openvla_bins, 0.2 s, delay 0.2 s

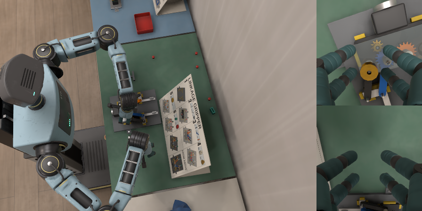R -69 221 1270, 2 39 92, -99 16 -4, 30, tips 18 -23 131, 19 23 131, -19 23 131, -19 -23 131. L -168 53 1384, -17 34 93, 13 -92 36, 35, tips 19 26 131, 19 -25 131, -19 -26 131, -19 25 131. Base. Camera 1371, -2 -37 -93

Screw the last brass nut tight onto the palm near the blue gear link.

128 128 128 128 128 128 68 128 128 128 128 128 128 128 128 128 128 128 128 128 128 128 128 123 115 79 128 128 128 128 128 128 128 128 128 128 128 128 128 128 128
